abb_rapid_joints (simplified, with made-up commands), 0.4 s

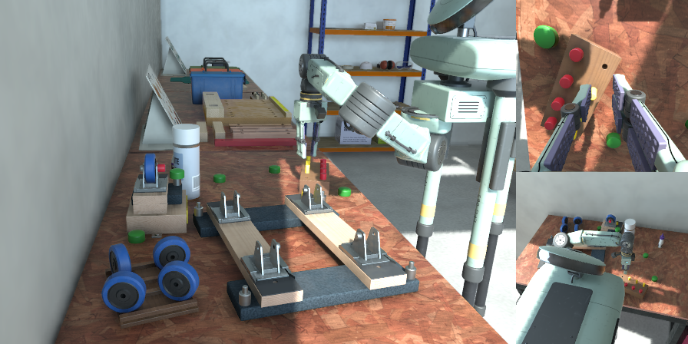R joints -46 112 63 128 -124 -96 -9, 511 -140 126, 0 1 -100, 99 16 1, 25. Torso joints 615. Base. Camera 865 1224 513, -14 -94 -31, -99 14 3
MoveAbsJ [-45.9,111.9,63.0,128.2,-123.6,-96.1,-8.8], v10, fine, tool0;
g_MoveTo 25.4;
Set_torso [615.5];
Set_base [0.0,0.0,0.0];

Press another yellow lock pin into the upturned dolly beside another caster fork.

MoveAbsJ [-38.7,110.3,65.6,128.6,-120.7,-94.9,-15.1], v150, fine, tool0;
Set_base [-0.2,-0.1,0.0];
